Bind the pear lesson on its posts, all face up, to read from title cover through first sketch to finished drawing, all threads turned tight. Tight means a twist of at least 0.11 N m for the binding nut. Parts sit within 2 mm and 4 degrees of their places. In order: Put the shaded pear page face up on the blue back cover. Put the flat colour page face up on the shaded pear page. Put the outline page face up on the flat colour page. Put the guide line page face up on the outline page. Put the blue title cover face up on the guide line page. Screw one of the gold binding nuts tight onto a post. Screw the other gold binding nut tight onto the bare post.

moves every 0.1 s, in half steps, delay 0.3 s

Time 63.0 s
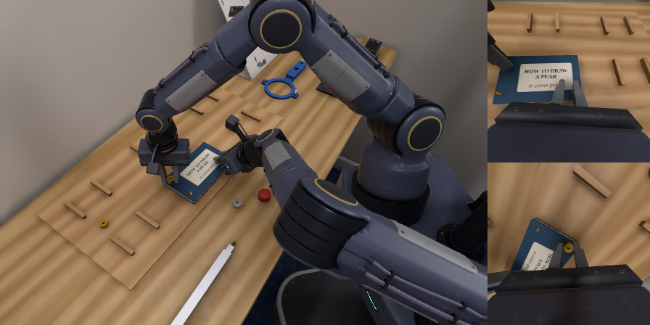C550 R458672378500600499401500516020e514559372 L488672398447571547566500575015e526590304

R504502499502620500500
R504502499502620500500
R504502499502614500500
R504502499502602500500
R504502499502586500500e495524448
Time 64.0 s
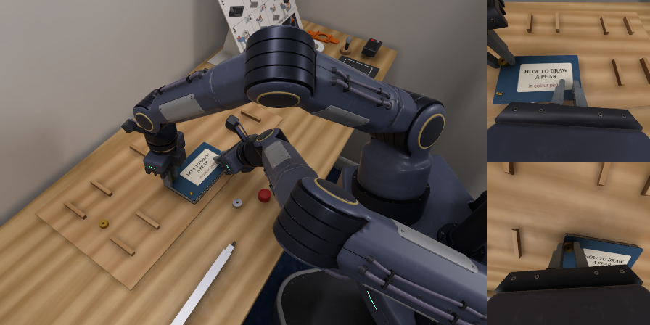C550 R458672378500600500538500593020e513567346 L488672398447570547566500575015e526590304

hold
R504502499500500500510
R504502499500500500508
hold
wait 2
R501498498
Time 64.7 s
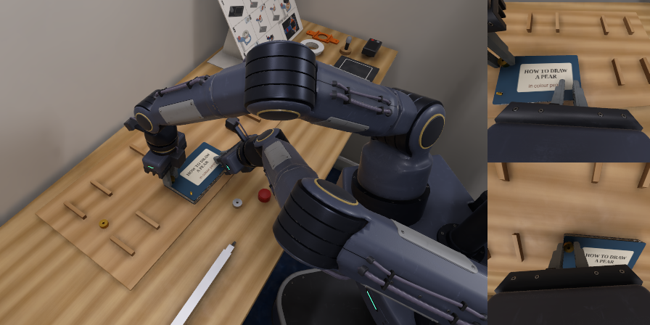C550 R458673378500600500540500592022e513568345 L488672398447570547566500575015e526590304

R501496498500494500500
R501496498500456500500
R502498500500412500500
R502498500500388500500
R502498500500384500500
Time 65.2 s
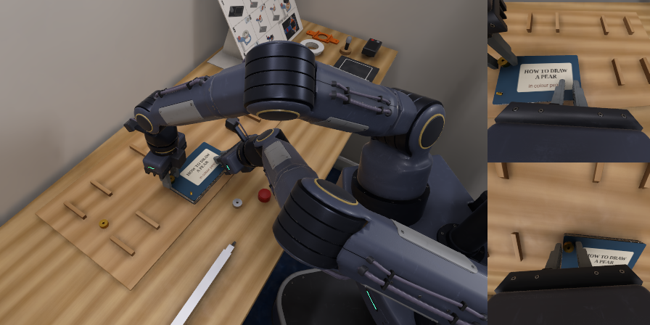C550 R458673378500600500528500596028e513567346 L488672398447570547566500575015e526590304

R501496498500382500500
R502496500500380500500
R500496500500382500500
R502498500500382500500
R502498500498384500500
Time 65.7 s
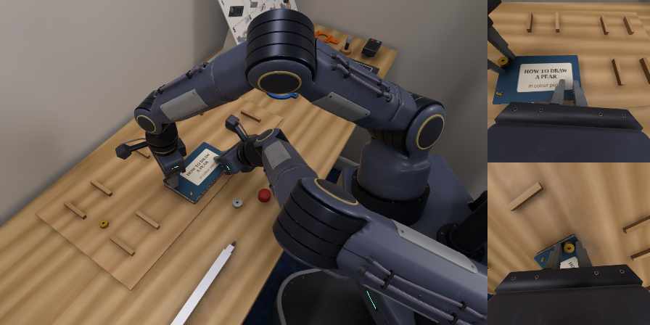C550 R458673378500600500430500572028e514562356 L488672398447570547566500575015e526590304

R502498500500380498500
R502496500500380500500
R501498498500378500500
R502498500500382500500
R501498498500384500500
